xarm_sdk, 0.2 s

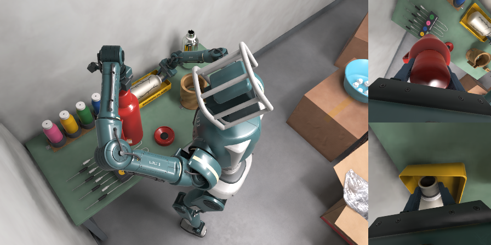R 593 -408 69, 41 23 -88, -89 29 -34, 43. L 402 142 607, 0 1 -100, 3 -100 -1, 70. Base. Camera -72 590 1444, 23 -48 -85, -87 -49 5
right.set_servo_cartesian([592.6, -407.9, 69.2, -159.1, 19.2, -101.0])
right.set_gripper_position(333)
left.set_servo_cartesian([402.2, 142.0, 607.0, -179.6, 0.3, 1.5])
left.set_gripper_position(542)
base.move(0.0, 0.0, 0.0)

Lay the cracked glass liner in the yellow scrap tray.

right.set_servo_cartesian([592.6, -407.9, 69.2, -158.9, 19.2, -101.0])
right.set_gripper_position(480)
left.set_servo_cartesian([401.9, 142.1, 607.8, -179.5, 0.3, 1.5])
left.set_gripper_position(466)
base.move(-0.2, -0.1, 0.0)
